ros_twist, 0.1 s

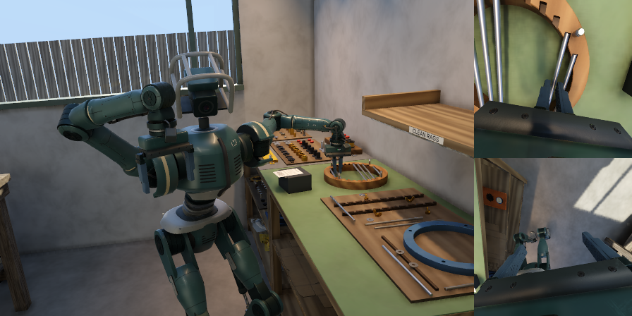R 383 -323 315, 0 0 -100, 0 -100 0, 110. L 118 631 44, 1 0 -100, -63 -77 0, 12. Base. Camera 1203 -693 623, -78 55 -28, 59 80 -7

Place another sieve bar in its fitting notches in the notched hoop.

right_twist: {linear: {x: 0.000, y: 0.000, z: 0.000}, angular: {x: 0.00, y: 0.00, z: 0.00}}
right_gripper: {position: 0.110}
left_twist: {linear: {x: 0.083, y: -0.027, z: 0.029}, angular: {x: 0.00, y: -0.01, z: -0.26}}
left_gripper: {position: 0.012}
cmd_vel: {linear: {x: 0.000, y: 0.000}, angular: {z: 0.00}}
